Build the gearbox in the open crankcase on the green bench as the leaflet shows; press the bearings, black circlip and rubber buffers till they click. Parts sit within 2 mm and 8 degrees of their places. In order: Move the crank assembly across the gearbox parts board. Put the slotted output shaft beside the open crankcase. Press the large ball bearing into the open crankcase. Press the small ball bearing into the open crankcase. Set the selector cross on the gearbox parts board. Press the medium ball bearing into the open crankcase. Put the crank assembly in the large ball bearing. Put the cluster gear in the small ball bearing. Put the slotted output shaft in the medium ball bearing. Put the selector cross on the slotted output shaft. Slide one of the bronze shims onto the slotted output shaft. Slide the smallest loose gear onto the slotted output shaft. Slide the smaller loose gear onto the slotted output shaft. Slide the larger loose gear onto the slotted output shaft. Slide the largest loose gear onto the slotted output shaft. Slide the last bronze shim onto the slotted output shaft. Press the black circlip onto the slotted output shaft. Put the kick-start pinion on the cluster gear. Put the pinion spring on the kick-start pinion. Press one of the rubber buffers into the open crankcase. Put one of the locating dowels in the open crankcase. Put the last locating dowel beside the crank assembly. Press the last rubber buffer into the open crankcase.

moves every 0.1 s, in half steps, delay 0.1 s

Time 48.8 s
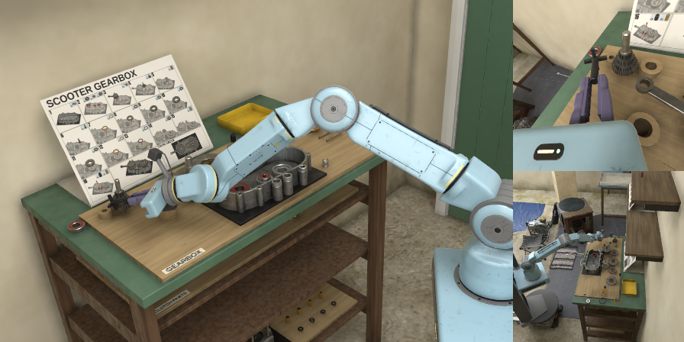C530 R408690559407527523524500597010e529639551

R448518504500500504500
R466514501
R484504501
R496500500
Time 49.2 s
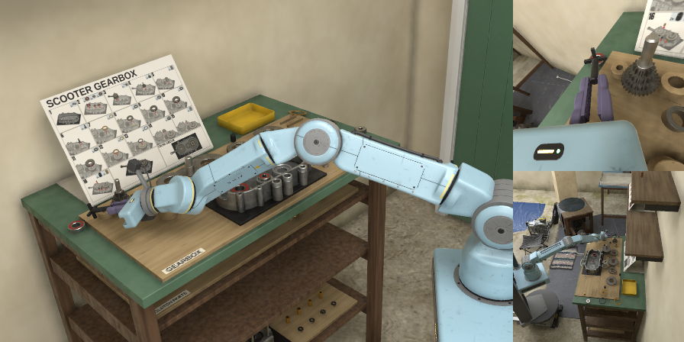C530 R397695559406525524524500597010e521653546

hold
hold
R480504506
R463506509
